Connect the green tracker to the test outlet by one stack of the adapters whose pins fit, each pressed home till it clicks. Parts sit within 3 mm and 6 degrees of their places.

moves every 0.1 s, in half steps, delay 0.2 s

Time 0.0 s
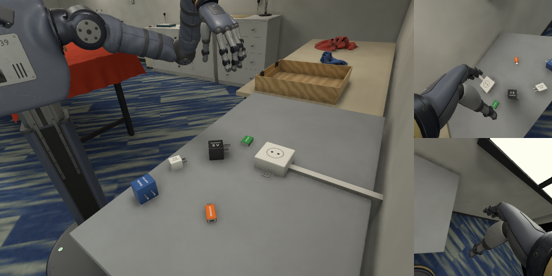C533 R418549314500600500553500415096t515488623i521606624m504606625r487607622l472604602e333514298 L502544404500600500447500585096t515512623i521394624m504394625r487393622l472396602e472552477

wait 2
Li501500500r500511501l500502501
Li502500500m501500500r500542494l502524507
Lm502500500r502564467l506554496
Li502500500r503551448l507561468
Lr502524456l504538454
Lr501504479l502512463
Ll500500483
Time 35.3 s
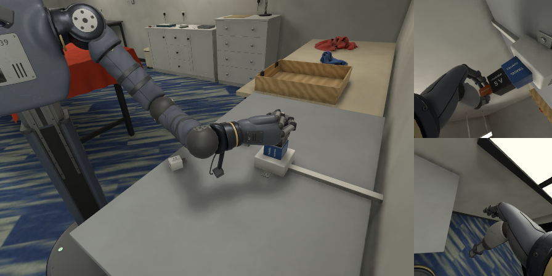C533 R418549314500600500553500415096t515488623i521606624m504606625r487607622l472604602e333514298 L540578382557500582418502557023t514474624i524437626m506436625r490458556l478458551e456587425

L498460501481500514500t501507500i500489500m500490500r500501506l501502505
L498460501476500515500l500501504
L496464505477500517500l500501503
L488474515479500516500r500500502l500500502
L481486522480500513500r500500502
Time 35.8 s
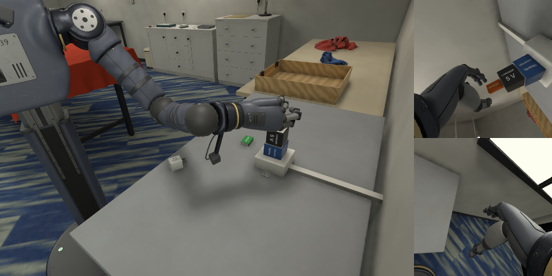C533 R418549314500600500553500415096t515488623i521606624m504606625r487607622l472604602e333513298 L540570382556520580418503557043t515482624i524425626m506425625r490459562l478460555e457585422

L479496523481500512500r500500502l501500502
L481500522486498511500r500500502
L487508513493498507500r500500502l500500502
L494516506497500502500l500500502
L498520501498500501500
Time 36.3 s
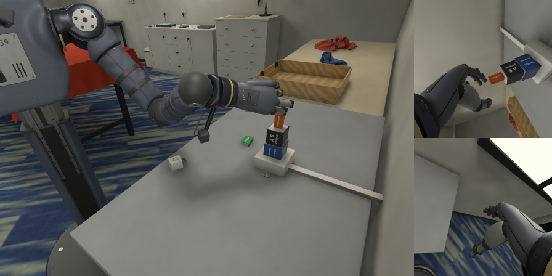C533 R418549314500600500553500415096t515488623i521606624m504606625r487607622l472604602e333513298 L535568387553539575418502557043t515482624i524424626m506425625r490459565l479461558e455588423

L498522501
L500528500e497504511
L502532499
L503534501i504501500
L504534500
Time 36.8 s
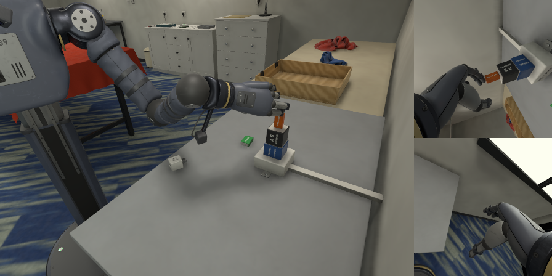C533 R417548314500600500553500415096t515488623i521606624m504606625r487607622l472604602e333513298 L534571387553540575418505556044t515482624i520423625m506425625r490459566l478461560e454588425

Li507503500
L504530500
Li508503500
hold
Li509504500
Li509504501
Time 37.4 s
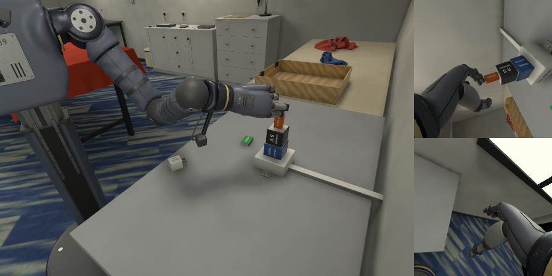C533 R417548314500600500553500415096t515488623i521606624m504606625r487607622l472604602e333514298 L534571387554539574418507556044t515482624i520422625m506424625r490459566l478461560e454589426

Li509505501
L504526500
L504518500i509505500
L501504497
L497486495i507506499
L489468486501500509500
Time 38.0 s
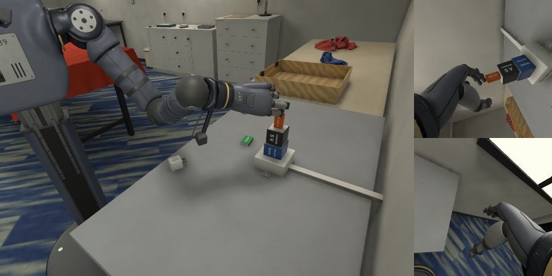C533 R417549314500600500553500415096t515488623i521606624m504606625r487607622l472604602e333514298 L534570387554540575418506556044t515482624i525424626m506424625r490459566l478461560e454588425

L482450478497500507500t500502500i502500499m500498500
L477442479491500508500i497495500
L474450485485500514500i496494500
L480468498477498517500i496496500
L486490511471498521500i497498500
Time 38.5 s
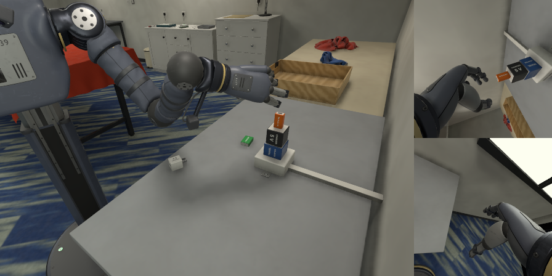C533 R417548314500600500553500415096t515488623i521606624m504606625r487607622l472604602e333513298 L529558383550549572417502556046t515484624i527424625m506423625r490459566l478461560e457584415

L490510525469498522500
L492524536469498522500
L493538545467498523500
L495548548467496523500
L497558552469496522500
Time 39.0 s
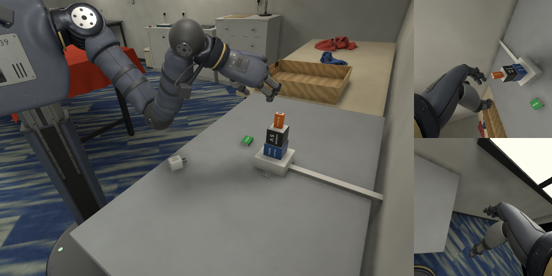C533 R418549314500600500553500415096t515488623i521606624m504606625r487607622l472604602e333513298 L526563389536576554416501554047t515484624i524422625m506422625r490459566l478461560e454585413

L498566553468498520500
L499570555468498520500
L501572554468498520500
L500574549468498520500
L501576547468498520500
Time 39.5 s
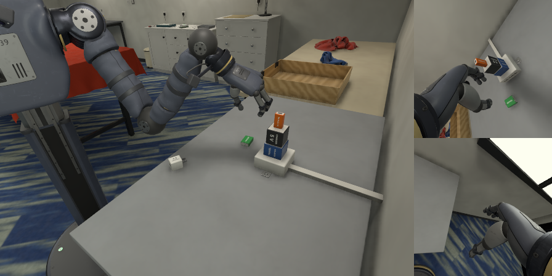C533 R418549314500600500553500415096t515488623i521606624m504606625r487607622l472604602e333513298 L525581402518594528415501552047t515484624i524422625m506422625r490459566l478461560e445592418

L503576538470498519500e481518533
L503572531473498517500e485516540
L502556522481498512500e486510527
L501538513488498507500e491506522
L500518504e495504518
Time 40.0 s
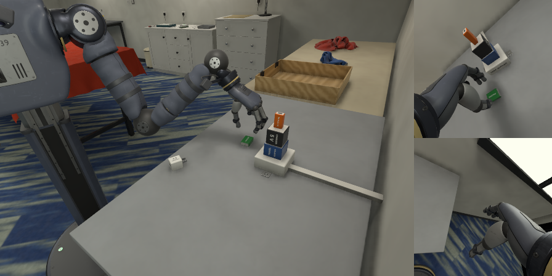C533 R418548314500600500553500415096t515488623i521606624m504606625r487607622l472604602e333514298 L525601411502600502414500551047t515484624i524422625m506422625r490459566l478461560e440597425

L498506501
hold
hold
L500508500
L499520498t500495500i500504500m500504500
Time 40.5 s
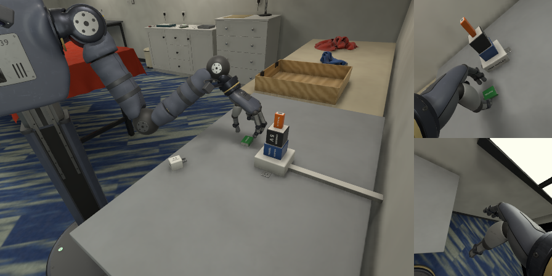C533 R418549314500600500553500415096t515488623i521606624m504606625r487607622l472604602e333514298 L524603412500600500413500550047t515484624i524422625m506422625r490459566l478461560e439597427

L499534498i500505500m500505500e486508518
L500540500t500495500e485510533
L498532501t500496500i500504500m500505500e488506526
L500518500t500496500i500504500m500505500e492502510
L500508500t500496500m500505500e498500501
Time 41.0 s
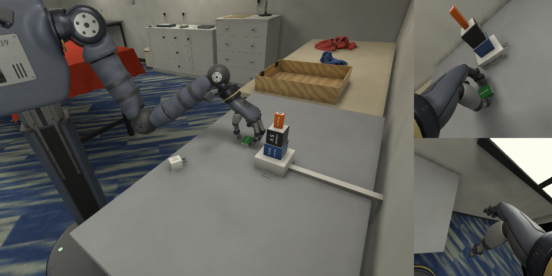C533 R418549314500600500553500415096t515488623i521606624m504606625r487607622l472604602e333514298 L524611411500600500413500550037t515479624i524427625m506428625r490459566l478461560e435599432

Lt500496500i500504500m500505500
L498500501500502500500t500496500i500504500m500505500
Lt500501500m501500500
Lt500501500i500504501
Lt500495499i499500500m500502499
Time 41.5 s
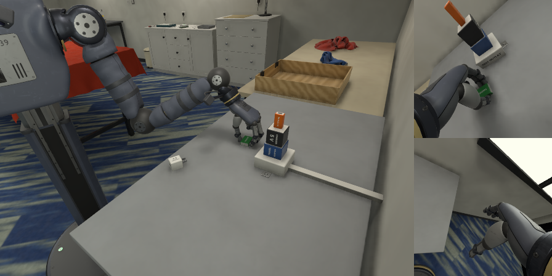C533 R418549314500600500553500415096t515488623i521606624m504606625r487607622l472604602e333514298 L524612411500600500414500551028t515476625i524433625m506433626r490459566l478461560e435599432

Lt501488497i499502499m499506498r500500498l501500498
L502492499498500501500t502483496i499504498m499508498r500500497
L502482499i499506498l501500497
L502466499495500503500t501486497r500500497l501500497
L501452497492500505500m500508497r500500497
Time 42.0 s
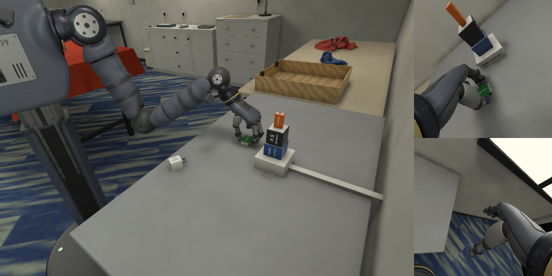C533 R418549314500600500553500415096t515488623i521606624m504606625r487607622l472604602e333514298 L525610411500600500414500551026t515473624i523433625m506434625r490459563l479461558e436599432

L505436497485500510500t500487497l500500498
L508426495480502513500r500500497l500500498
L512424490475502516500
L514428489470502519500r500499497l500499498
L517432485468502520500
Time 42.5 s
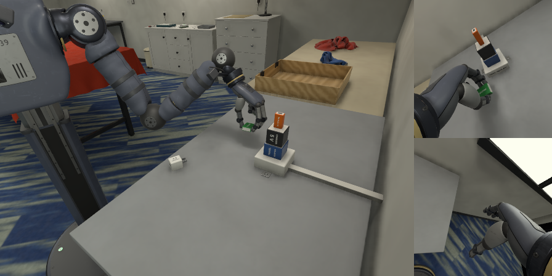C533 R418549314500600500553500415096t515488623i521606624m504606625r487607622l472604602e333514298 L526593409490598484414500551026t515474624i523433625m506434625r490460559l479461554e448593429

L517438482467502519500
L518444479468502517500i500506499r500499498l500499498e545466505
L519448478470504519500e540470527
L521454480468504520500e535472530
L521458477468502520500r499498499e529474524
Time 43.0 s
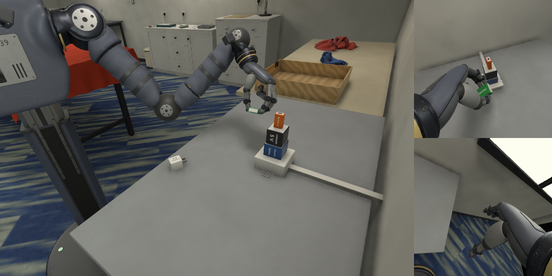C533 R418549314500600500553500415096t515488623i521606624m504606625r487607622l472604602e333514298 L530576403473586457416500554026t515474624i524433625m506434625r490458556l478459551e462583428

L522462475468502520500e524478523
L521466473468502520500e521480522
L519472474468502520500e517484520
L520478476470502519500e514486519
L520482476470502519500e512486511
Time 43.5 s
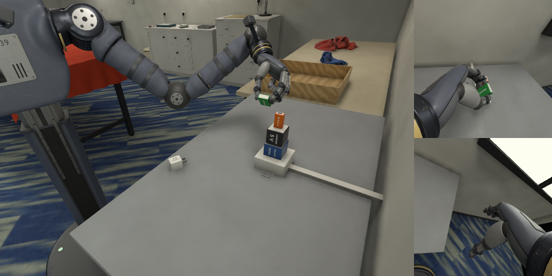C533 R418549314500600500553500415096t515488623i521606624m504606625r487607622l472604602e333514298 L535566396456562435417500556026t515474624i524433625m506434625r490457556l478459551e469577435

L518486477468500520500e510486494
L517490478468500520500
L514496477469502522500
L513502480469502522500
L513506483470502519500
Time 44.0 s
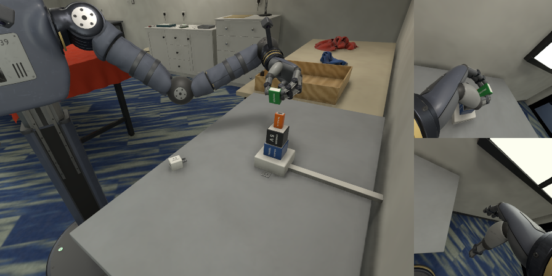C533 R418549314500600500553500415096t515488623i521606624m504606625r487607622l472604602e333513298 L540561389446531422418501557026t515474624i524433625m506434625r490457556l478459551e472573433

L510508486473502517500t499487496l500499500
L508512490476502518500
L505512492482500513500
L501510494488500507500
L501504497495500503500
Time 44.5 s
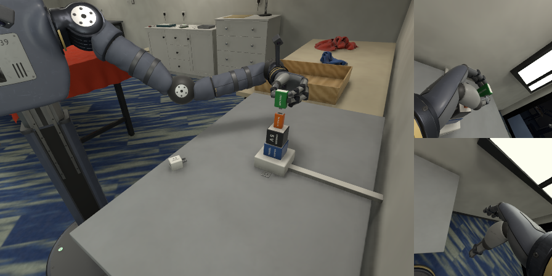C533 R418549314500600500553500415096t515488623i521606624m504606625r487607622l472604602e333513298 L542563385442503419419502558026t514474624i524434625m506434625r489457556l478458551e473571429

hold
hold
L498500501502498499500
L498502501504498500500t501486497
L498504501506498501500
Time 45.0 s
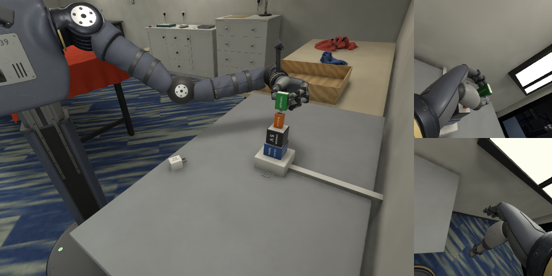C533 R418549314500600500553500415096t515488623i521606624m504606625r487607622l472604602e333513298 L542563385442500418418502558025t514474624i524434625m506434625r489456556l478458551e473571429

L499506503504498500500
L498512501503498501500
L498514501
L500514500
L500510500
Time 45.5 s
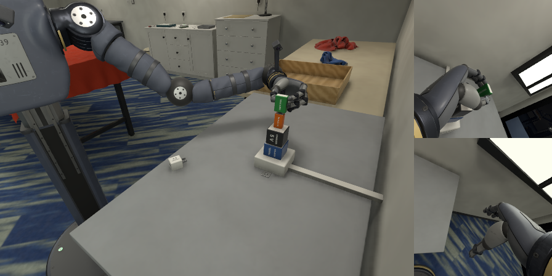C533 R418549314500600500553500415096t515488623i521606624m504606625r487607622l472604602e333513298 L542566385443502418418499557025t514474624i524434625m506434625r489456556l478458551e471573429

L500508500502500499500
L500508500
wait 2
L500506500t500493499i499503500m500504499
Lt499500500i500501500m500501500
L500502500t500502500i500499500m500499500
